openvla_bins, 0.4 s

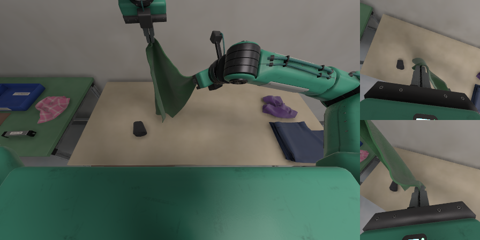R 67 -155 474, -36 -12 92, 84 -46 27, 3. L -100 -276 403, -7 15 99, 99 -13 9, 3. Base. Head 0 57. Camera 1549, 0 -54 -84

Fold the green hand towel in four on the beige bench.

141 130 111 116 120 98 0 125 146 122 124 156 174 6 128 128 128 128 128
